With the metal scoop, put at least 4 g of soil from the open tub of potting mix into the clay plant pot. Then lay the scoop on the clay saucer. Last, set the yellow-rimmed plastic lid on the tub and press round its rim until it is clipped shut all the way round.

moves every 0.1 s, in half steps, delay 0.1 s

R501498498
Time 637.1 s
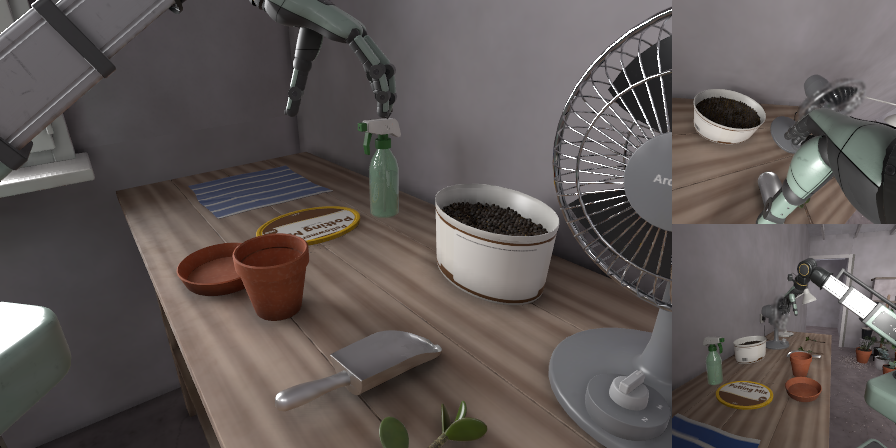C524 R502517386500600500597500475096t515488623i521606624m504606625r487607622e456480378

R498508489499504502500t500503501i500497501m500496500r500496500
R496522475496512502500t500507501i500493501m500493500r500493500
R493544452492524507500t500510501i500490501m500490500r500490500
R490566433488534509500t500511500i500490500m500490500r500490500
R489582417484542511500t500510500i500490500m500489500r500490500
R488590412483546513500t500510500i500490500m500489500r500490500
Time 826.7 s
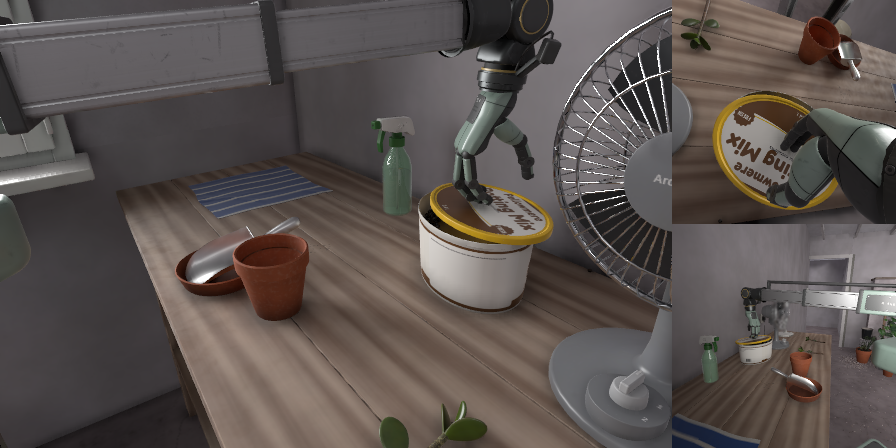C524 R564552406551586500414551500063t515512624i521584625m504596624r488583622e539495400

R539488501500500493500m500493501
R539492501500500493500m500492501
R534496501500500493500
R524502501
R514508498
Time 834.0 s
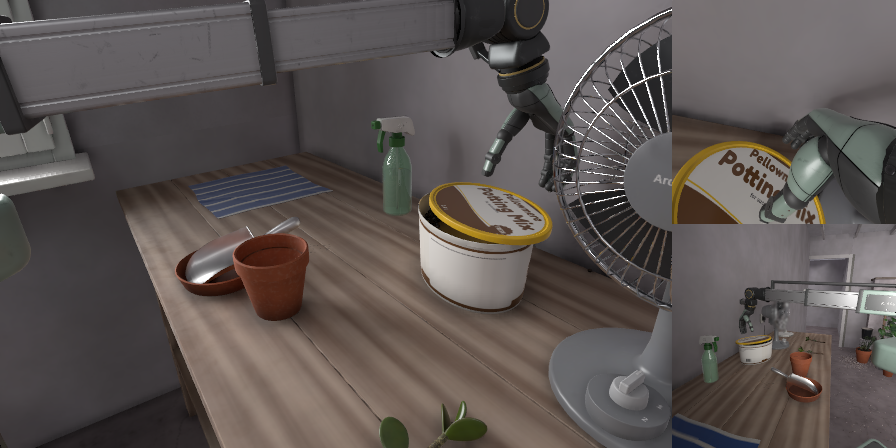C524 R570551410471596496595529511086t515496624i521597625m504597625r488597622e535496396

hold
hold
R500504497
R501514498
R502528497
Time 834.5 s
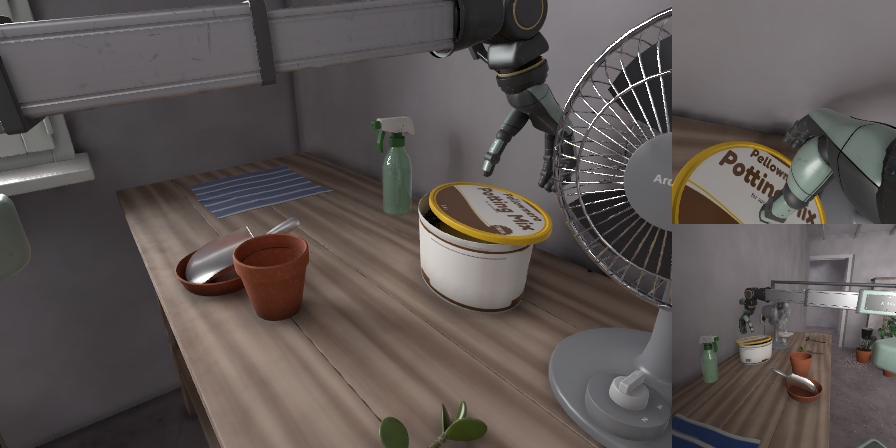C524 R570552411471596497595529510086t515496624i521597625m504597625r488597622e535496396

R501536498
R495536496
R488530496
R481518496
R479508495
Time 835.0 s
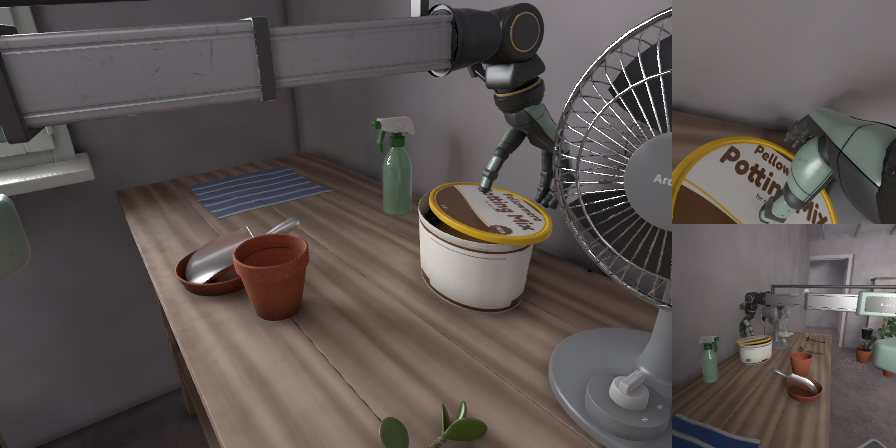C524 R569559410471596497595529510086t515496624i521597625m504597625r488597622e535501396

R479500495
R481498496
R481496496
R481496496
R484496495
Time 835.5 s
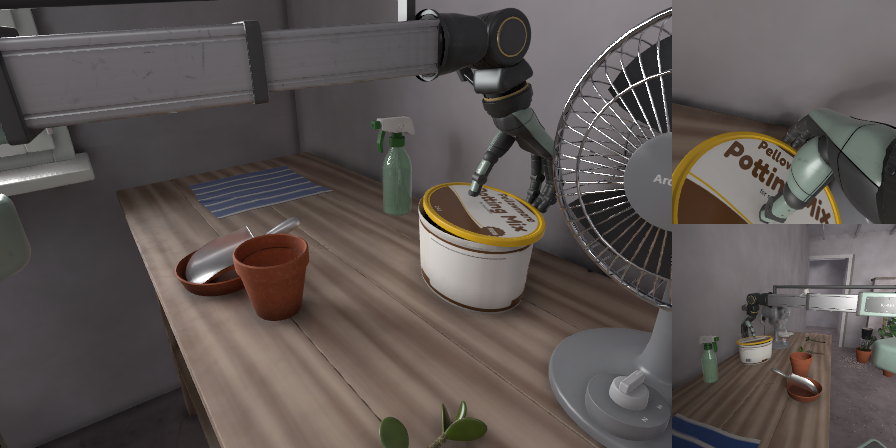C524 R565559410471596497595529510086t515496624i521597625m504597625r488597622e531502396

R485498497
hold
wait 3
R498498499
R497498498
R496498499m500499500
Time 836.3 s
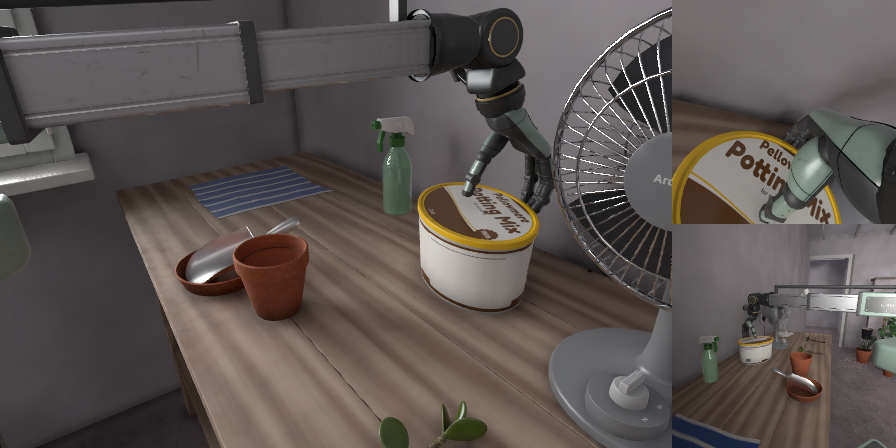C524 R563559410471596497595529510086t515496624i521597625m504598625r488597622e528502395

R496498499
R494498501
hold
R496498499m500497500
hold
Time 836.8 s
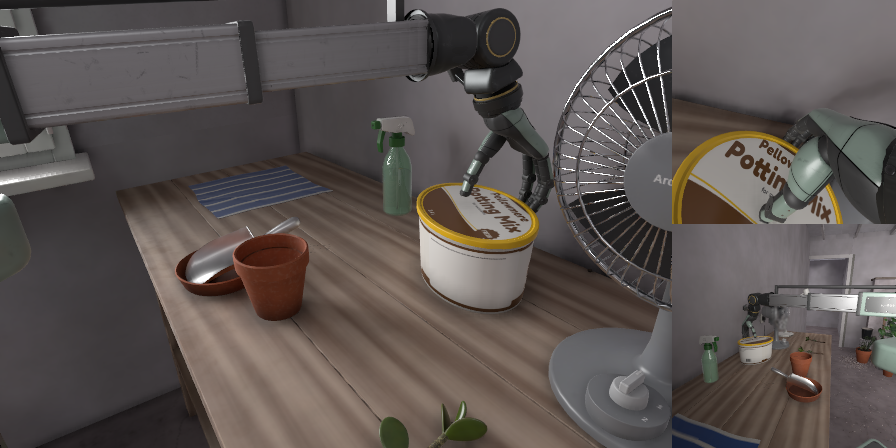C524 R562559410471596497595529510087t515496624i521598625m504599625r488598622e527502396

hold
R506498499m500496500
R513496500
R516486499m500495500
R512472497m500497501
R505456496m500500501
R500448497m500502500
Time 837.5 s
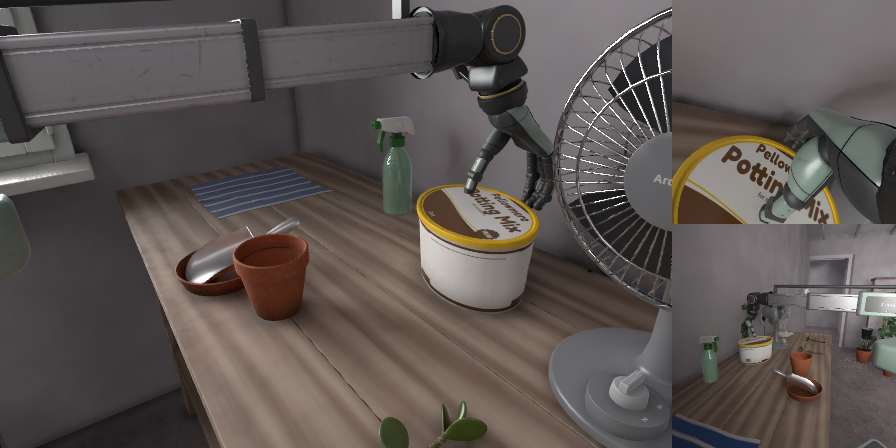C524 R564557410471596497595529510085t515496624i521597625m504595625r488598622e530500396

R497458498
Rm500502500
Rm500501500
hold
hold
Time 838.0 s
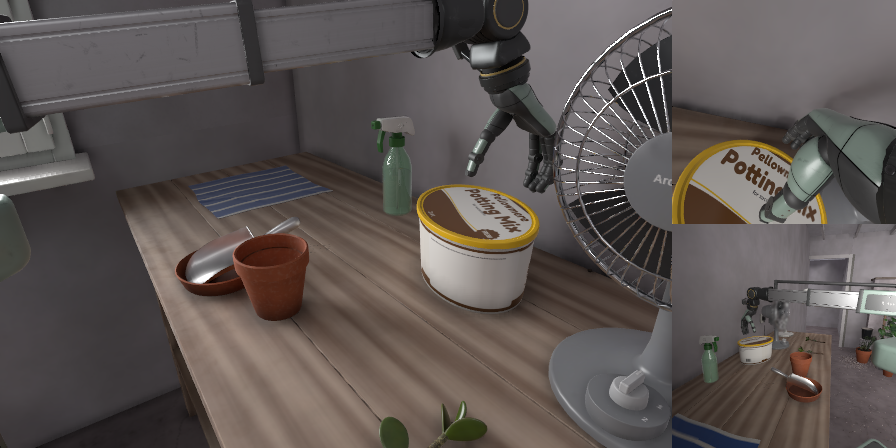C524 R564551410471596497595529510086t515496624i521597625m504597625r488598622e529495396

R499498504501498496500t500504500i500497500m500497500r500497500
R497500510502498491500t500505500i500495500m500495500r500496500
R495500521503498485500t500505500m500495500r500496500
R491502528503498480500t500505500i500496500m500495500r500495500
R489502534504498478500t500505500i500495500m500495500r500495500
R489504539503498475500t500505500i500495500m500495500r500495500
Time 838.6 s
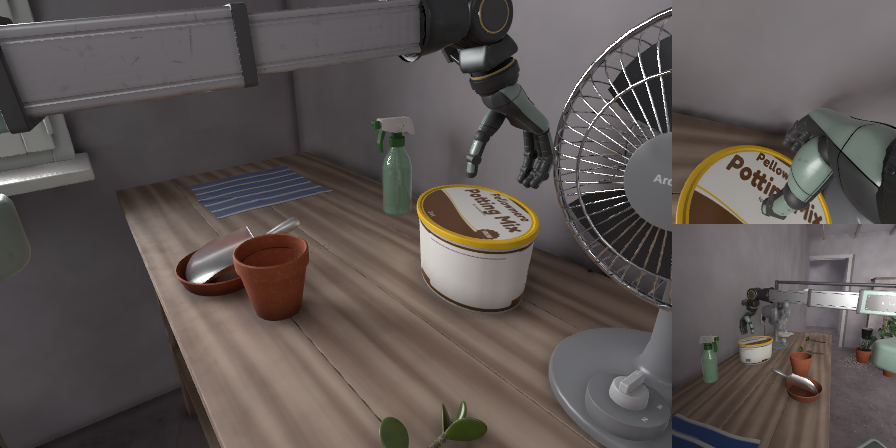C524 R563551414479598497597521512073t515503624i521591625m504591625r488592622e525496397

R490504537503500475500t500505500i500495500m500495500r500495500
R490504537503500475500t500505500i500495500m500495500r500495500
R491506533504498478500t500504500i500495500m500495500r500495500
R491508528503498480500t500504500i500495500m500495500r500495500
R494512518t500504500i500495500m500495500r500495500
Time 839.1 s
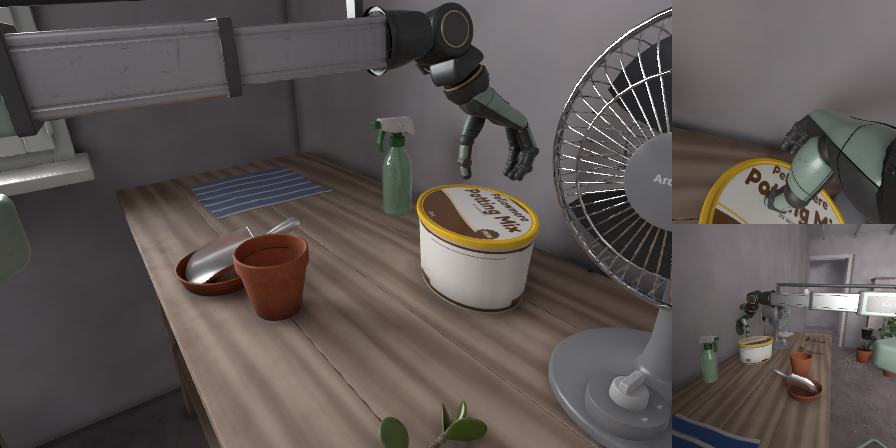C524 R562553422495600499599505513057t515510624i521583625m504583625r488584622e516500403

R497516510502500491500t500504500i500495500m500495500r500495500
R499516502t500504500i500495500m500495500r500495500
R500512500t500504500i500495500m500495500r500495500
R500506497t500504500i500495500m500495500r500495500
Rt500504500i500495500m500495500r500495500
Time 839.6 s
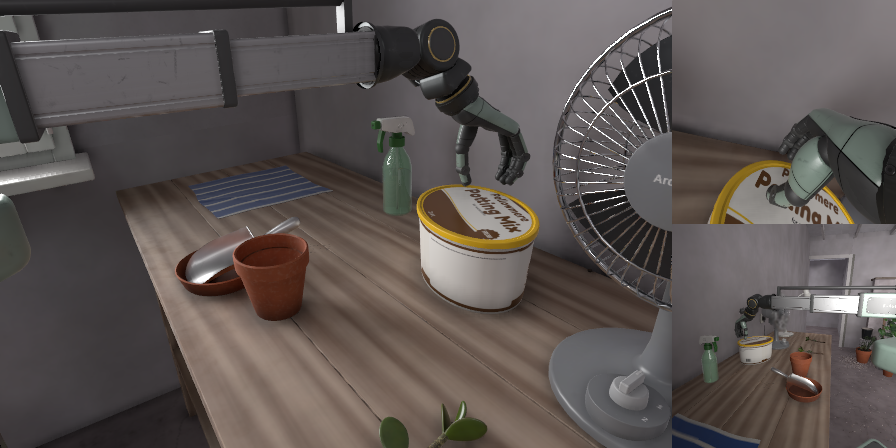C524 R561556424500600500599500513043t515516624i521575625m504575625r488576622e512505405

Rt500504500i500495500m500495500r500495500
Rt500504500i500495500m500495500r500495500
Rt500504500i500495500m500495500r500495500
Rt500505500i500495500m500495500r500495500
Rt500505500i500495500m500495500r500495500
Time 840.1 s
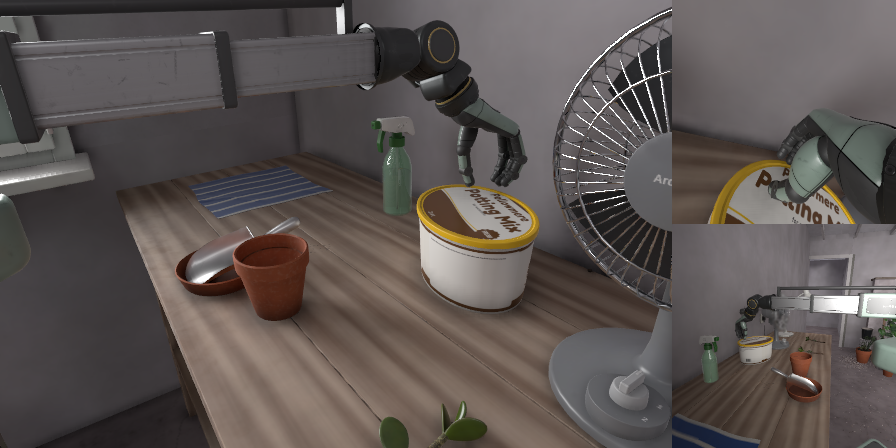C524 R561556424500600500599500513029t515522624i521567626m504567625r488568622e512505405

Rt500505500i500494500m500495500r500495500
Rt500505500i500494500m500495500r500495500
Rt500505500i500494500m500494500r500495500
Rt500505500i500494500m500494500r500495500
Rt500505500i500494500m500494500r500495500
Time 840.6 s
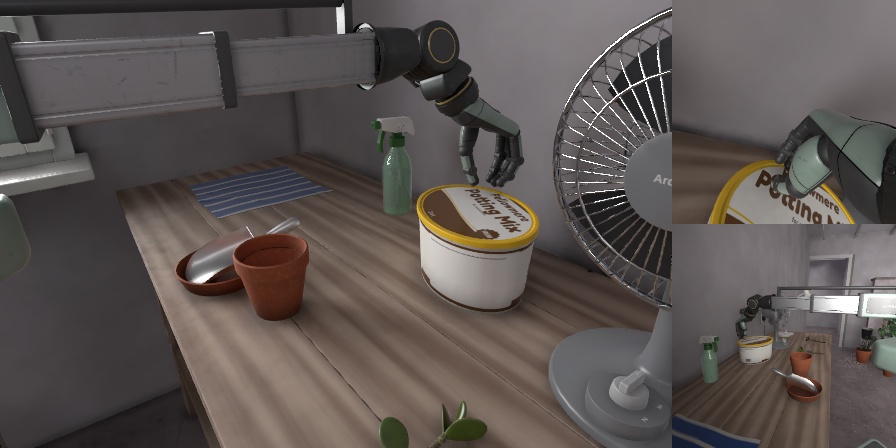C524 R561556424500600500599500513013t515530624i521558626m504558626r488560622e512505405

Rt500505500i500494500m500494500r500495500
Rt500505500i500495500m500495500r500494500
Rt500505500r500495500
R500502497t500505500
R500504497t500505500
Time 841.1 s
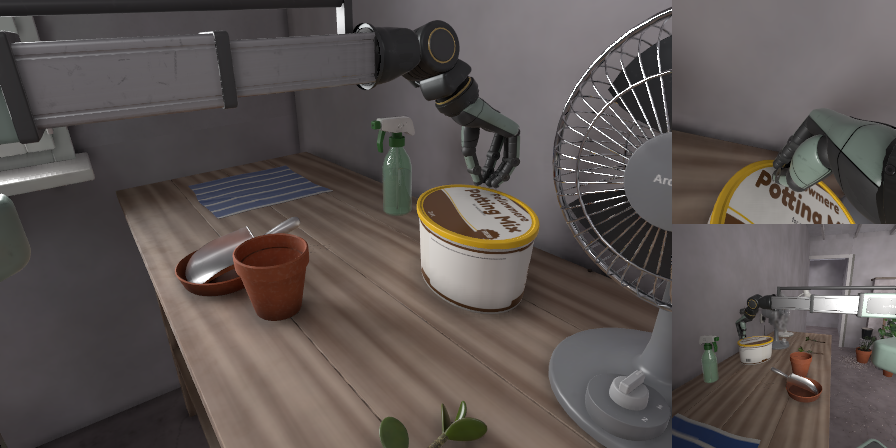C524 R561556424500600500599500513000t515537625i521550626m504551626r488552622e512505405

R500508497t500503500
R501508498t501512496i499494497m500497498
R501510498t501511496
R501510498t501504498i500498499m500499499
R500512497t501503499
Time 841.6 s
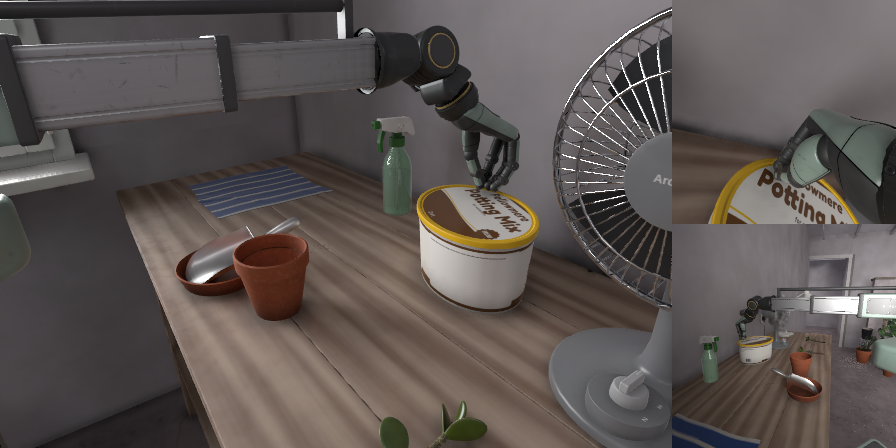C524 R561558424500600500599500513000t514540624i520548625m504549625r488551622e512507405

R500514497t501505498
R500516497t501505498
R500520497t502513495i500496498m500498499
R500526497t504527487i499487493m501493496
R501528498t506539477i498479488m501489494
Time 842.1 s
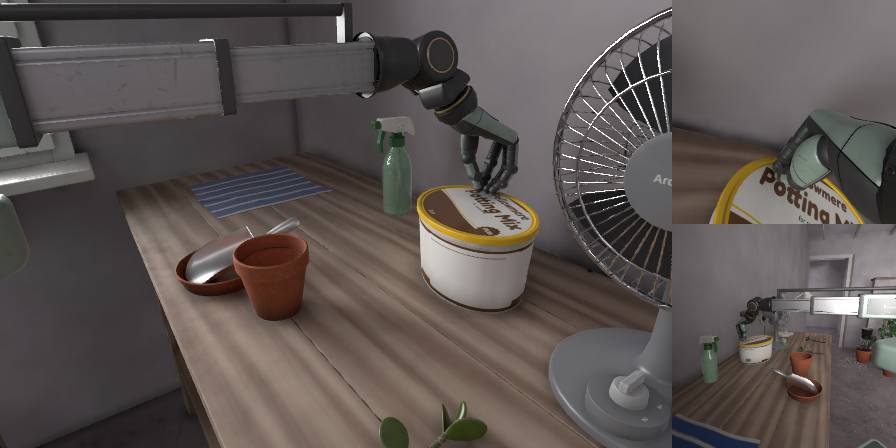C524 R561559424501600500599499513000t514541623i521548625m504549624r488551622e512508405

R504528498t507538477i499480488
Rt507536477i501480488
Rm502491495
Rt508533479i499481489
Rt508533480
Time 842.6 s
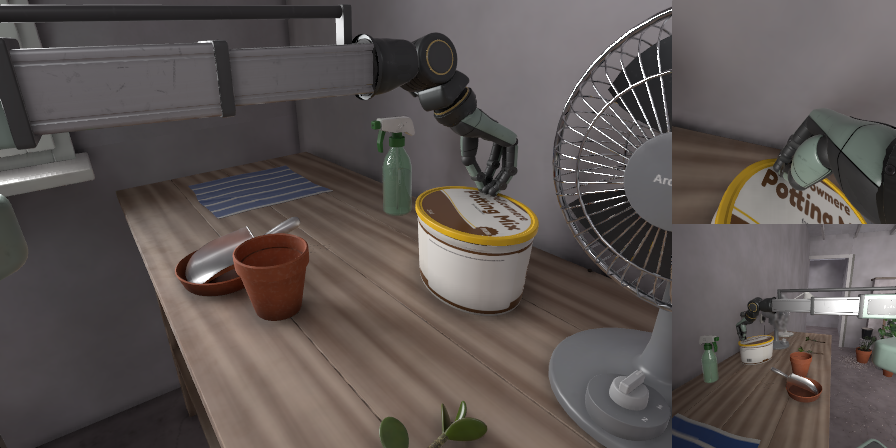C524 R561560424501600500599499513000t512545621i520546623m503547623r488551622e512509405

hold
hold
hold
Rt509534480i498481489
hold
